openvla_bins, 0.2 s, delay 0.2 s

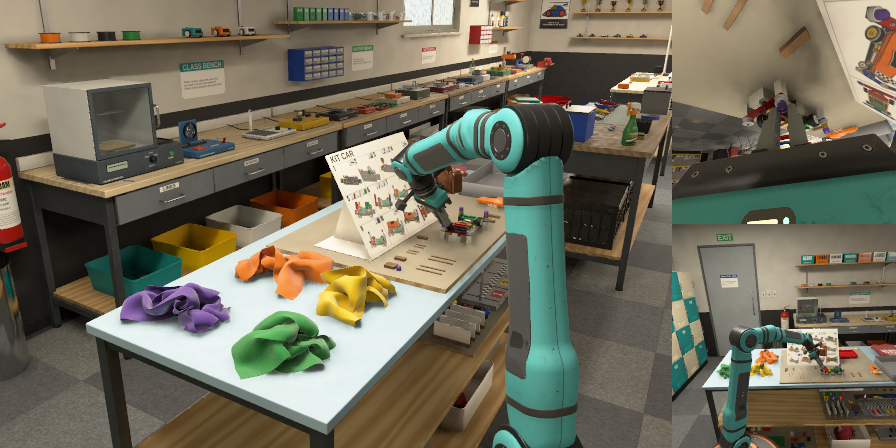R 312 -9 1671, 50 69 53, -47 -30 83, 12. Base. Camera 618, 0 -94 -33

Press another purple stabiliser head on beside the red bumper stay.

128 127 128 128 128 128 0 128 128 128
